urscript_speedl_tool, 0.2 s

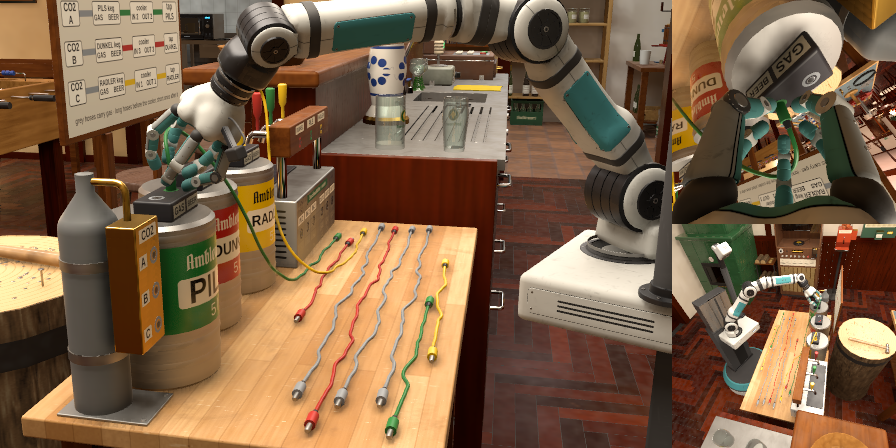R -239 236 1144, -58 78 23, -73 -62 28, 43, tips 0 -28 147, 27 -9 147, 16 23 147, -19 26 146, -27 -9 147. Base. Camera 547, 0 27 96, 100 0 0

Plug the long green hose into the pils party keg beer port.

speedl(in_tool([0.002, 0.000, -0.076, 0.00, 0.00, 0.00]), a=5)
rq_move(170)
set_thumb([0.000, -0.007, 0.000])
set_index([0.007, -0.003, 0.000])
set_middle([0.005, 0.007, 0.000])
set_ring([-0.006, 0.006, 0.001])
set_little([-0.007, -0.002, 0.000])
set_base([0.000, 0.000, 0.00])
